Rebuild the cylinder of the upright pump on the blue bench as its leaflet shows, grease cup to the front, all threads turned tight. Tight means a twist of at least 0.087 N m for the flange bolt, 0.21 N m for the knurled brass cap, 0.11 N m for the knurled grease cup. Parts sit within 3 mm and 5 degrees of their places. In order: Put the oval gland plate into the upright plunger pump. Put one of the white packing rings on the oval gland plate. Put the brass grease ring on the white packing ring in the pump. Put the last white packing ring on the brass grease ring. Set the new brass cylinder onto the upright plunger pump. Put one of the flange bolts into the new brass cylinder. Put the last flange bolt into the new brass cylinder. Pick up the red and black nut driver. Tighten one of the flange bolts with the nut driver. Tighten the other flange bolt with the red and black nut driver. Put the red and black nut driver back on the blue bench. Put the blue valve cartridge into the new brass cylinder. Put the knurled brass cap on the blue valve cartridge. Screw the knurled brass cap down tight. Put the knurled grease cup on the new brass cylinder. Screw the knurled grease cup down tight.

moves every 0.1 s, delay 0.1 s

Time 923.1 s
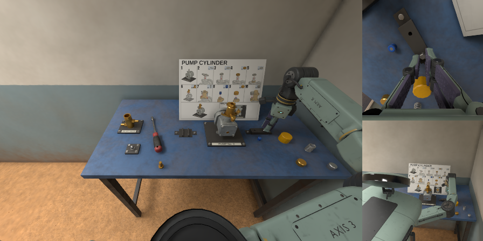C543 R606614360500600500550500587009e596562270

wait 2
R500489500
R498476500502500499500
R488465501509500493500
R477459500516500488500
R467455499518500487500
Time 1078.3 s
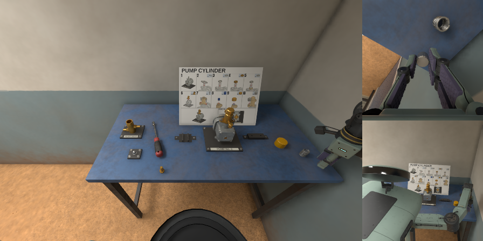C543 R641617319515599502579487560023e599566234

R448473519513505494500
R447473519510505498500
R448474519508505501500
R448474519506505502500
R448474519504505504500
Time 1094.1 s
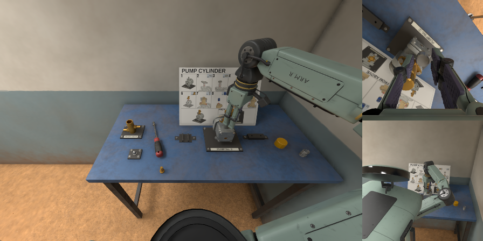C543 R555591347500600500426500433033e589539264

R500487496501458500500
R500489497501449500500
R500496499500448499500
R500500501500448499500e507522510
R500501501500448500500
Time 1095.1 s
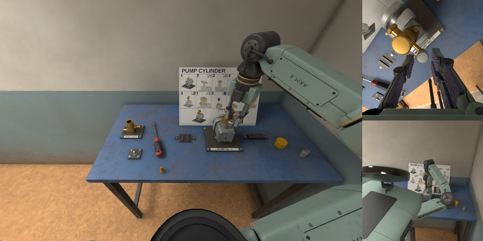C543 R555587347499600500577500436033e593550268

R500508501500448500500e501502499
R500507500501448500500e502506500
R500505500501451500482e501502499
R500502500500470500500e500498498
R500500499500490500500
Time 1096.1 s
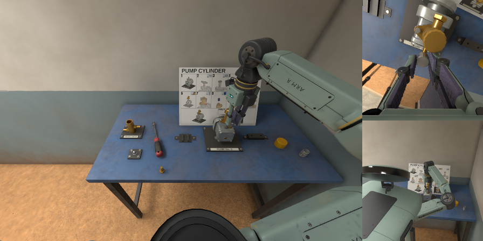C543 R555591347500600500594500535023e594551268

R500500500500504500500
R500500500500522500500
R500500500500541500500
R500500500500551500500
R500500500500553500500
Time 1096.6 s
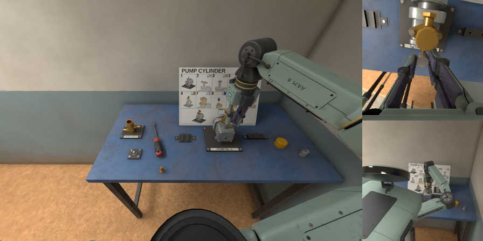C543 R555591347500600500600500504023e593548267

R500500500500553500500e497492497
R500500500500552500500e499497499
R500500500500551500500e501502500
R499500500500551500500e501502501
R499500500500551501500e501503501
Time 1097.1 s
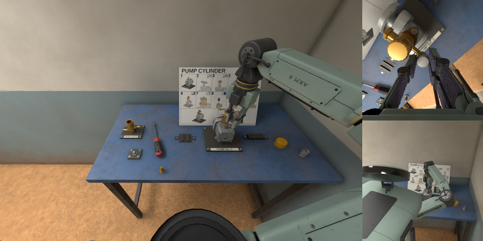C543 R555591347500600501557500418023e591543265

R499500500500553501500e500500500
R499500500500553500500e500501501
R499500500500552500500
R499500501500552501500e494486496
R499500501500549500500e495489497
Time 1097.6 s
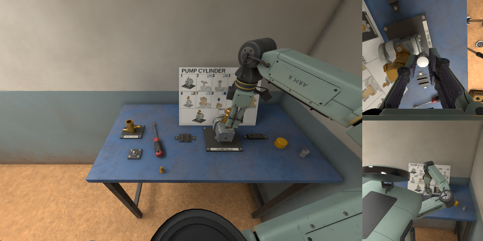C543 R555591347500600500464500407023e591542265

R499500501500530500500
hold
hold
R499500501501500500500
hold
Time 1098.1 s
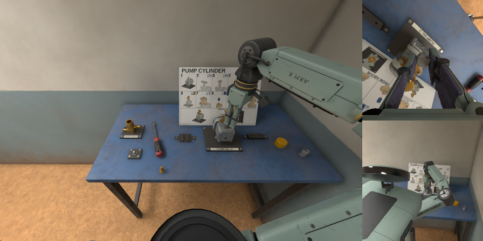C543 R555591347501600500426500433023e589539264

hold
R499500501500499500510
hold
hold
hold
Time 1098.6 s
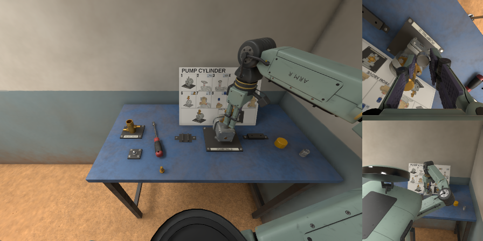C543 R555591347501600500426500433030e589539264

R500499500500496500500
R500493498500478500500e505509501
R500487496500459501500e507515502
R500490497500450501500e507517504
R500497499500449500500e507520507
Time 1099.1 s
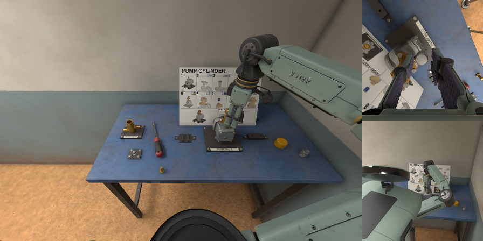C543 R555588346500600500451500413033e591542264

R500500500500448499500
R500501500500448500500
R500500501500448500500e501505504
R500500503500448500500e499498502
R500502503500448500500e498496502
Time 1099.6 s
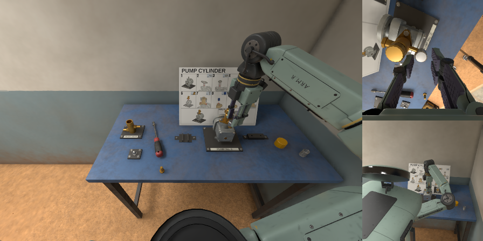C543 R555587346499600500546501411033e593551268

R500505502500448500500
R500506501500448500500e501503500
R500508501500447500500e501503500
R500506500500449500500e500498498
R500505500500452500482e501502499
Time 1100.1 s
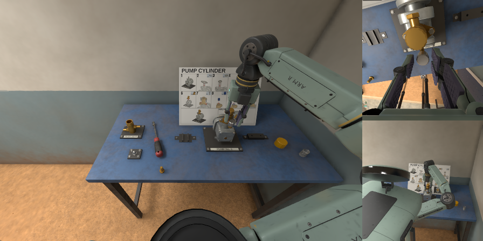C543 R555589347499600500598501480033e593551269

R500503499501470500500e501504500
R500501500
R500500500500499500500
hold
hold
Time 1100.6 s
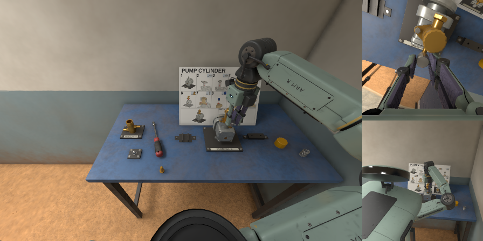C543 R555591347500600500594500535023e594552269

hold
hold
R500499500500503500490
R500499500500522500500
R500500500500542500500
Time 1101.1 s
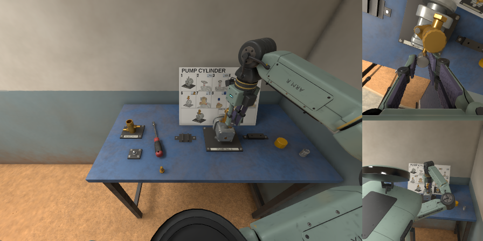C543 R555591347500600500594500533023e594552268

R500500500500551500500
R500500500500552500500
R500500500500551500500e495485495
R500500500500551500500e499496499
R499500500500552500500e502504500
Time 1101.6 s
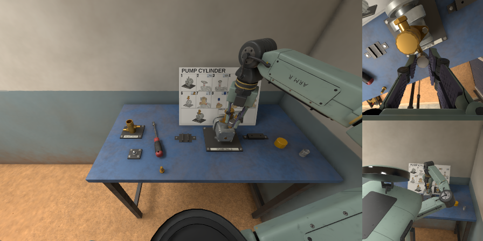C543 R555591347500600500585500447023e591543265

R499500500500552500500e501503501
R499500500500553500500e500501501
R499500500500552500500e500499500
R499500500500552500500e500500500
R499500500500552500500e500500500
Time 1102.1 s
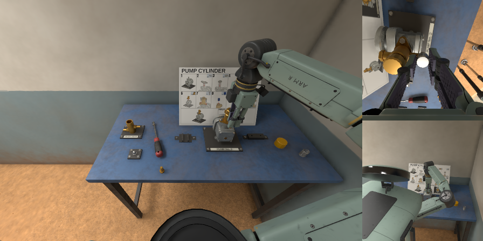C543 R555591347500600500513500401023e591544265

R499500501500552501500
R499500501500548500500
R499500501500530500500
hold
hold
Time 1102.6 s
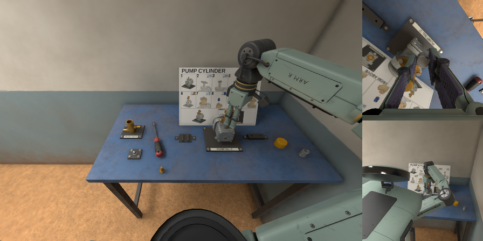C543 R555592347500600500426500432023e589539264

hold
R499499501501500500510
hold
hold
hold
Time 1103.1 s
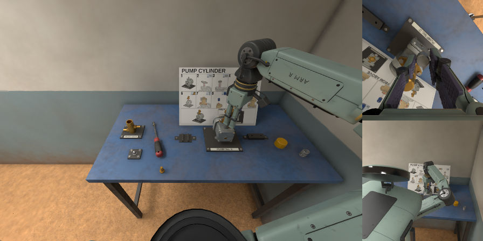C543 R555591347501600500425501434026e589539264

hold
hold
R500496499500488500500
R500489497500467500500
R500488496500452500500e507518505
R500494498500447500500e508522508
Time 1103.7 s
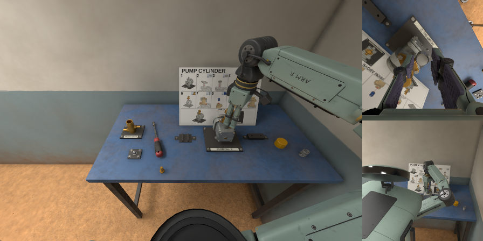C543 R555589347500600501442501418033e590540264

R500499500499447500500e507522510
R500500500499448500500
R500500500500448500500e503512506
R500500502500447500500e501503503
R499501503500448500500e500501503
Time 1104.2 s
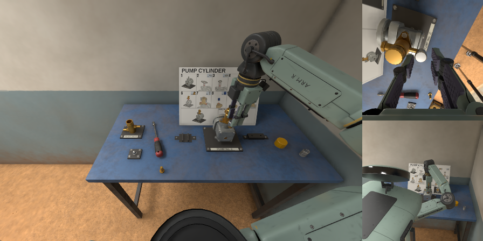C543 R555587346499600500537500407033e593550267

R500504503500449500500e499499502
R500506502500448500500e501505502
R500507500500447500500e501503500
R500507500501449500500e502505499
R500506500501447500500e500499498
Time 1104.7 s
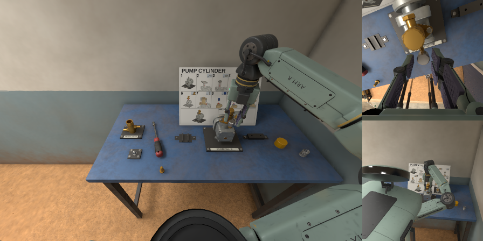C543 R555589347499600499598501479033e593551269

R500504500500460500482e500499499
R500502499500481500500
R500500500
hold
hold
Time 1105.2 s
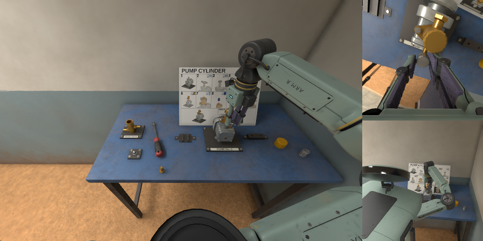C543 R555591347499600500594501535024e594552268

hold
hold
hold
R500499500500512500500
R500499500500533500500
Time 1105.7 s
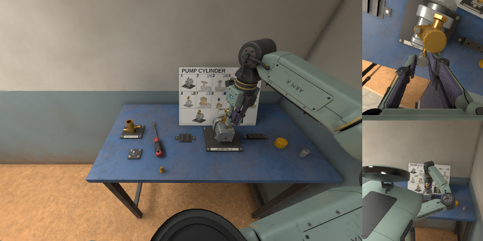C543 R555591347499600500594501535023e594552268

R500500500500547500500
R500500500500552500500
R500500500500551500500
R500500500500553500500e497493498
R499500500500552500500e501503502
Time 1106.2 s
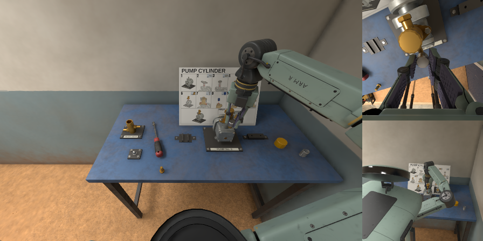C543 R555592347499600500590501455023e591543265

R499500500500552500500e501503502
R499500500500553500500e500501501
R499500500500552501500e500501501
R499500500500552501500e500500500
R499500500500552500500e500500501
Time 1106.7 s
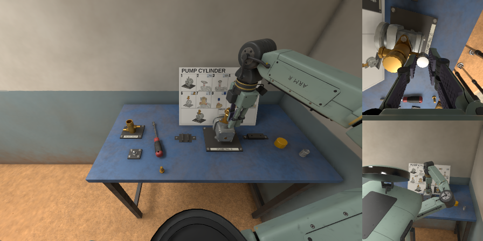C543 R555591347500600501522500402023e591544265

R499500501500551500500
R499500501500552501500
R499500501500541500500
R499499501500520500500e497494499
hold
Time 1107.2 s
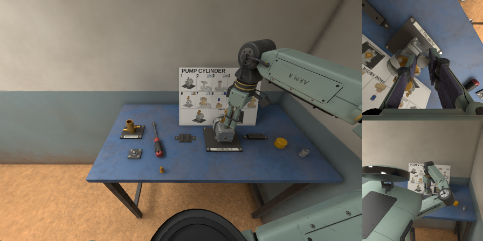C543 R555592347501600500429500430023e589538264

hold
R499499501501500500510
hold
hold
hold
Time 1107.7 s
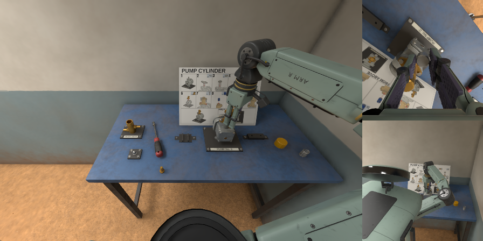C543 R555591347501600500425501434025e589538264

R500499500500496501500
R500493498500478500500
R500487496500458500500
R500490497500449500500
R500497499500449500500
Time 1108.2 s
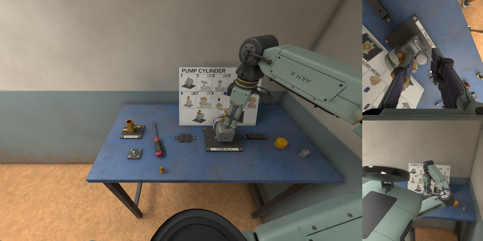C543 R555589347500600501443501418033e590541264

R500500500500448500500e507523510
R500500500500449499500
R500500501500449499500e502510507
R500501502499448500500e500503505
R500502503499449500500e499498502
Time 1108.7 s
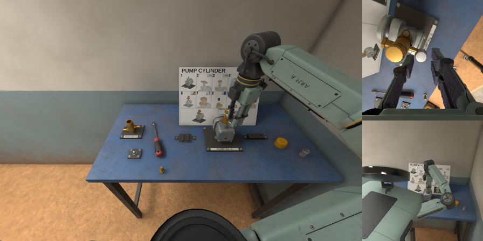C543 R555587346500600501536501407033e593550267

R500504503500448500500e500500501
R500506501501448500500e502507502
R500508500500448500500e501503500
R500507500500447500500e501503500
R500505500500452500482e500498498
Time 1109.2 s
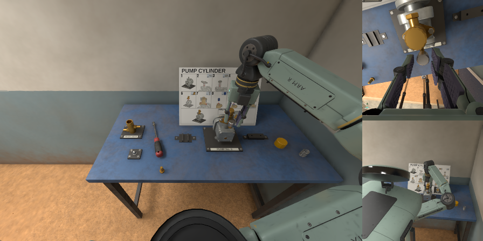C543 R555590347499600500598501478033e594552269

R500503500500470500500e499496498
hold
hold
hold
hold
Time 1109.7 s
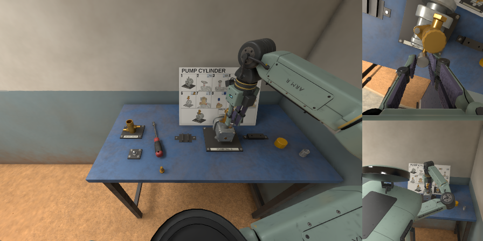C543 R555591347500600500594500533023e593551268

R500500500500504500500
R500500500500522500500
R500500500500541500500
R500500500500551500500
R500500500500552500500e495484494
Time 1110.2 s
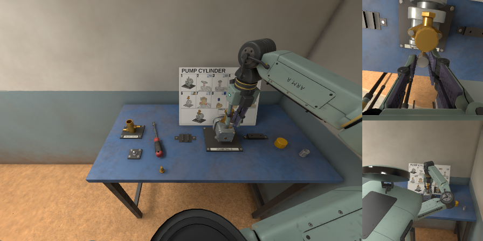C543 R555591347500600500600500502023e593548267

R500500500500552500500e499495497
R499500500500552500500e500499499
R499500500500552500500e501502499
R499500500500552500500e500499499
R499500500500552500500e500501500
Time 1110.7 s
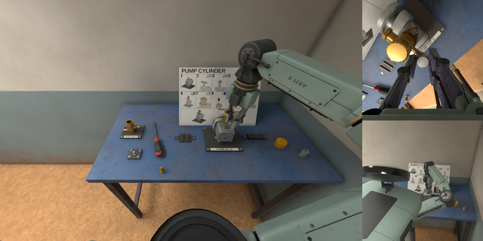C543 R555592347500600500557500418023e591544265

R499500500500551500500e500499499
R499500500500553500500e500501501
R499500500500553500500
R499500501500553500500e494486496
R499500501500549500500e495488497
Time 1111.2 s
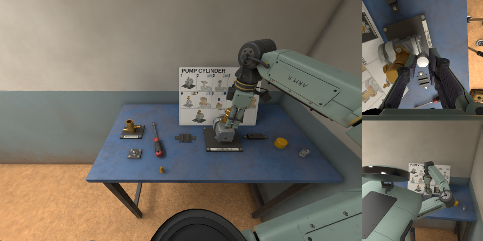C543 R555592347500600500472500404023e591542265

R500500501501532500500
R499500501e501501499
R500500500500503500500
hold
R500500500500501500510
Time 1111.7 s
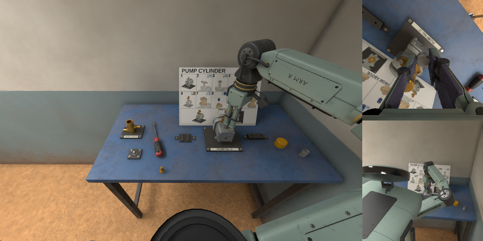C543 R555592347500600500425500434023e590540264

R500500500500500500508
hold
hold
hold
hold
R500490500500496500500
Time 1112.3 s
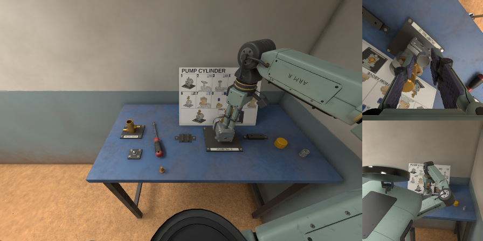C543 R555592347500600500425500434031e590540264

R500480500500491500500
R500473499502490499500
R501471496506492497500
R503470490514501494500e503498472
R505471483521510491529e507504458
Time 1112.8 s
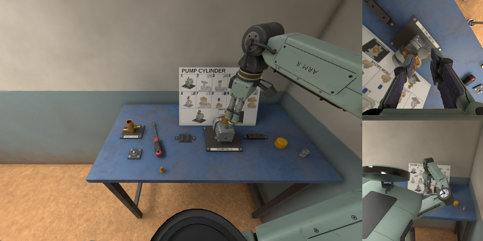C543 R555581346502600505434505425031e589537262

R503470478518511493500e506505462
R499470476509506497500e502502475
R497478479e500500485
R497487483499501500500e502504495
R498495490e502505501
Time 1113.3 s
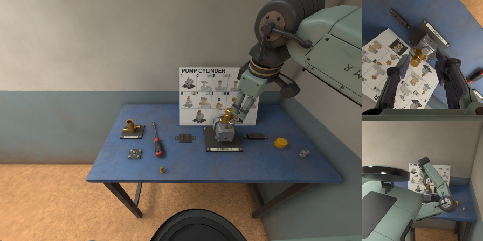C543 R556565335514595528427529438054e591538245

hold
hold
hold
hold
hold
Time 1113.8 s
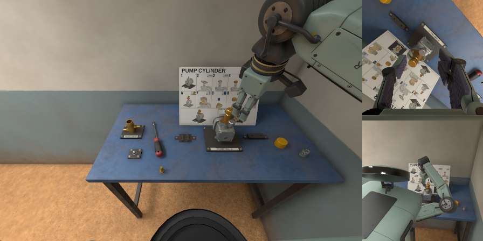C543 R555564333514595527426528438060e591539245

hold
hold
hold
hold
hold
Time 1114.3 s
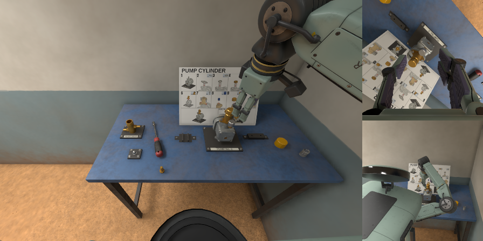C543 R555564333514595527426528438060e591539245

hold
hold
hold
hold
hold
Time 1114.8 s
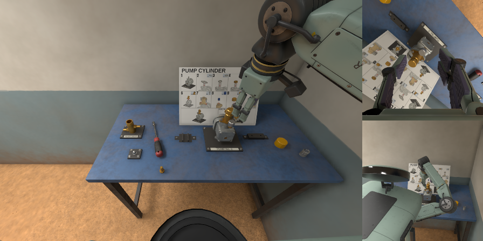C543 R555564333514595527426528438060e591539245

done
